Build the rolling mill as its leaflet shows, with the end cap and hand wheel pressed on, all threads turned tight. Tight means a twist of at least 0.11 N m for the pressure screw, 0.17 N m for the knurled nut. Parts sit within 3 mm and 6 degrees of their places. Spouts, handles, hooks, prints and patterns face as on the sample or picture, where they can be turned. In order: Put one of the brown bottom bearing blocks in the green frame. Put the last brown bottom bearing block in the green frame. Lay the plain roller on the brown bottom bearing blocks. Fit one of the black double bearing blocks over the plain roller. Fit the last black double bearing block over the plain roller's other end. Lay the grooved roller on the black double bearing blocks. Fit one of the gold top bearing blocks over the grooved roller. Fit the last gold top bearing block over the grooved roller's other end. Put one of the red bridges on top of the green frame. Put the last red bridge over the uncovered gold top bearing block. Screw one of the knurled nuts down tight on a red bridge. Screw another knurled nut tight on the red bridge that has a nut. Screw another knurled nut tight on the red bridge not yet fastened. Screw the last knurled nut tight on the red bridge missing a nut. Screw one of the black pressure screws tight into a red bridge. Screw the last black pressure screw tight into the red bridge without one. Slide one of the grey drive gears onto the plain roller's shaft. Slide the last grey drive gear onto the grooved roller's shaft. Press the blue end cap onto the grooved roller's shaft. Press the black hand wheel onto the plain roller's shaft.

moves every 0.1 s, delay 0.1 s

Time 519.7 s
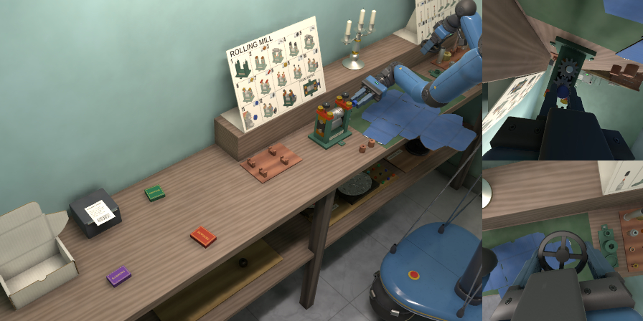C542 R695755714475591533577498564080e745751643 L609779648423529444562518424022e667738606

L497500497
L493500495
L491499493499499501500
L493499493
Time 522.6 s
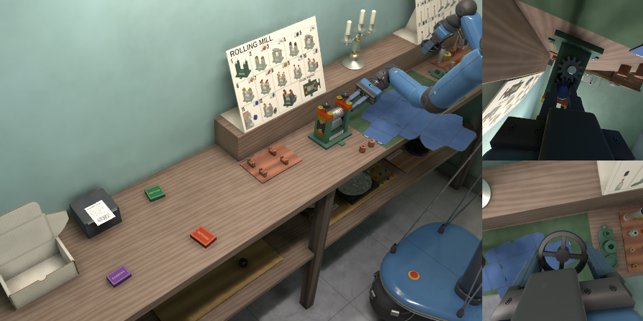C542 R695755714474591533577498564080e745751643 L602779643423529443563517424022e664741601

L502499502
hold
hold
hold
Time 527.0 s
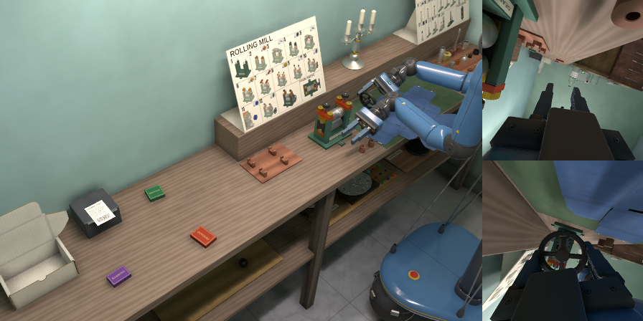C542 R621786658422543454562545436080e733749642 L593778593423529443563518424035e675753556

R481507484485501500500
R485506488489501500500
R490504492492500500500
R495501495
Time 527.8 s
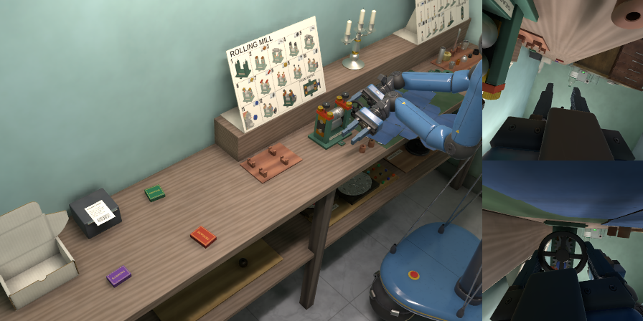C542 R611790650421529446561527425080e722744646 L593778593423529443563518424035e675753556

R495500498499500500500
R493500495
R492500494
R493499494
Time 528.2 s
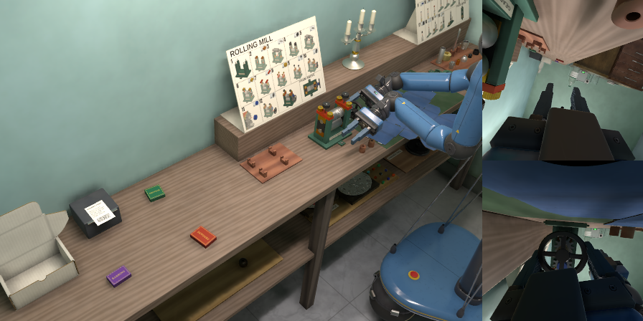C542 R609790649421528445561526425080e720743646 L593778593423529443563518424035e675753556

R494499495
R495500496
R495500495
R494500494
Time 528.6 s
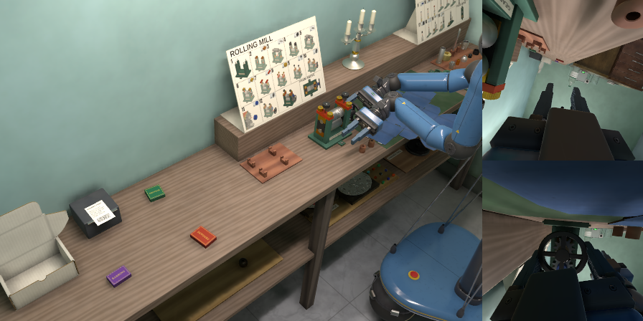C542 R606790647421528445561526425080e718742646 L593778593423529443563518424035e675753556

R493499494
R493499495
R494499496
R496499496
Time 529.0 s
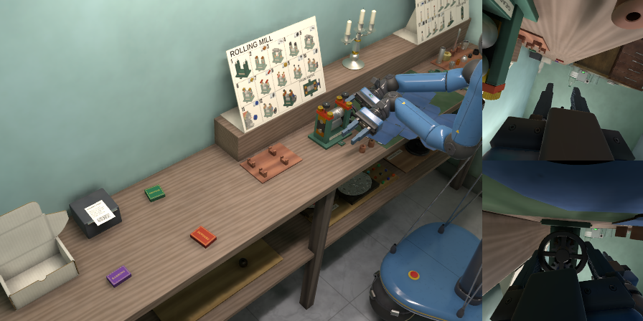C542 R603790644421528445561526425080e716741645 L593778593423529443563518424035e675753556

R497499497500501500500
hold
hold
R497499498
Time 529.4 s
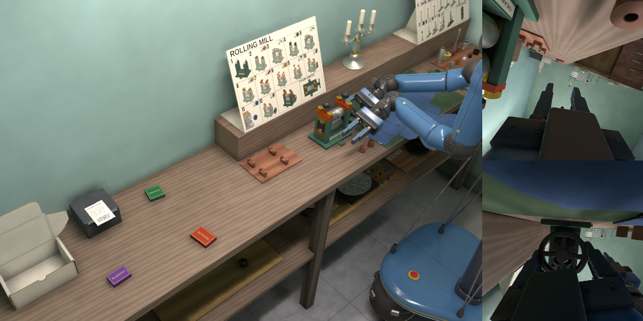C542 R603790644421529446561526425080e715740645 L593778593423529443563518424035e675753556

hold
hold
R495499496
R493500495
R490500492500500500500
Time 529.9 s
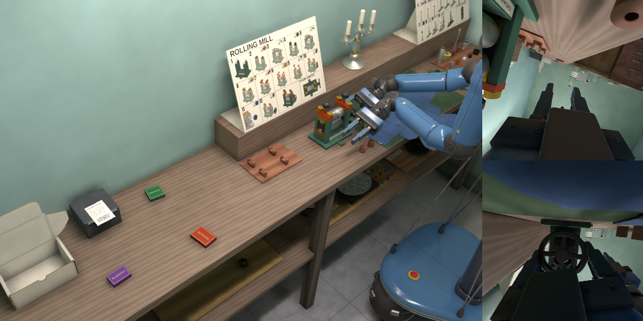C542 R603790644421529446561526425080e715740645 L593778593423529443563518424035e675753556

R486501490
R484501488
R484501488
R484501488
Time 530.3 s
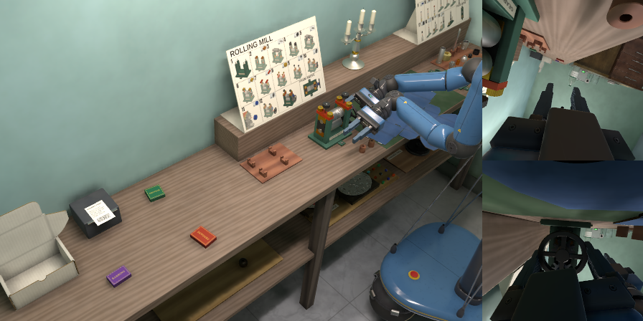C542 R603790644421528445561525425080e713739646 L594777594423528443563518424035e675753556

hold
hold
R486501490
R489501492
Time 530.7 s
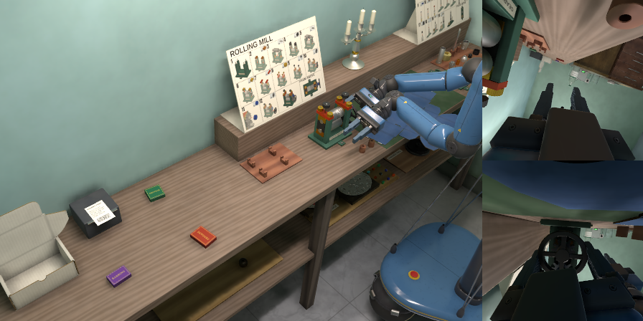C542 R603790644421528445561525425080e713739646 L594777594423528443563518424035e675753556

R494500496
R498500499
R500500501
R502500501
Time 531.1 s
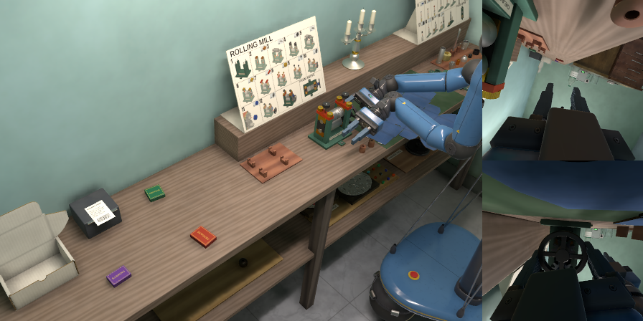C542 R603790644421529445561525425080e715740645 L593778592424529442563518425035e675754556

R502500501
hold
hold
hold
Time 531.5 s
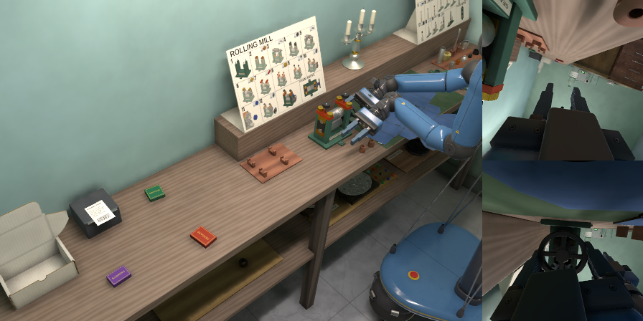C542 R603790644421529445561526425080e715741645 L592778592424529443563518425035e675754556

hold
hold
R502500502500500500514
hold
hold
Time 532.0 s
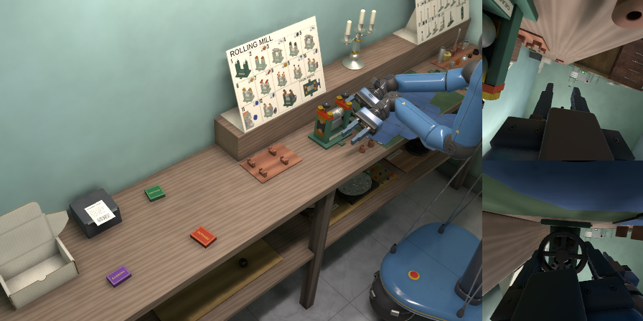C542 R603790644421529445561526425080e715740645 L593778593423529443563518425035e675753556

hold
hold
hold
R501500500 L499500497
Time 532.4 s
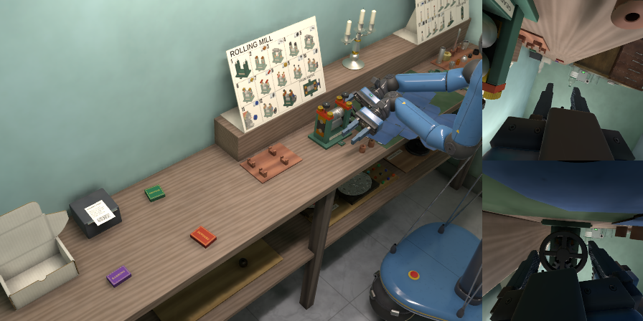C542 R604790645421528445561526425094e716741646 L593778593423529443563518424035e675753556

R503499501 L498500493
R507498505 L496499486
R512497509 L494499478
R518493512 L493500473
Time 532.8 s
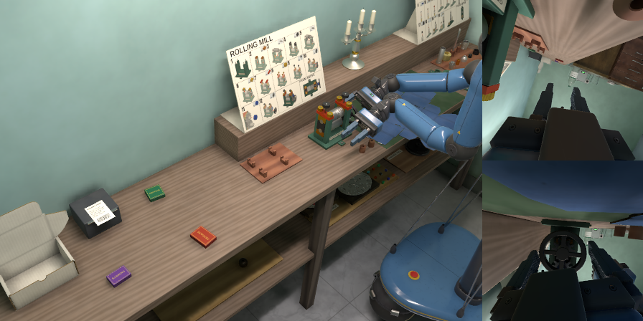C542 R605790646421529445561525425094e717741645 L592778590423529443563518425035e676753554

R526490514 L492499472
R528488515 L493499476
R526488513 L496500483
R520490509 L498500491
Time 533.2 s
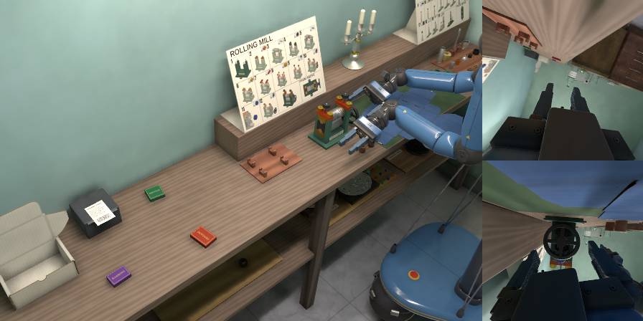C542 R615786652421529446561526425094e727746644 L588778578423529443563518425035e681753548

R513493506 L499500497
R507496504
hold
hold
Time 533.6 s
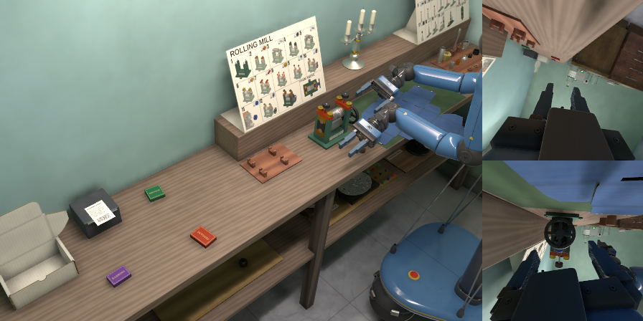C542 R622783655421529446561526425094e732748643 L588778576423529443563518425035e682753547

hold
hold
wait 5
R501499500
hold
